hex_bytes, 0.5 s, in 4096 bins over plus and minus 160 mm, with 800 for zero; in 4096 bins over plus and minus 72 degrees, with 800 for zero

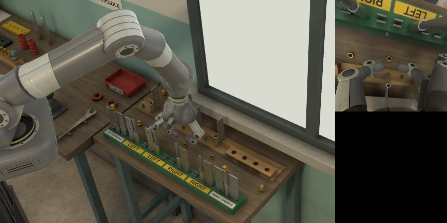R -133 1323 1377, -6 100 3, -84 -6 54, 28, tips 0 -27 158, 30 121 160, 0 24 161, -30 124 157. Camera 1365, -9 65 75, 99 14 0

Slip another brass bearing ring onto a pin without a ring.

80180085F7FE8037FAD04800800800800800800800800800800800800
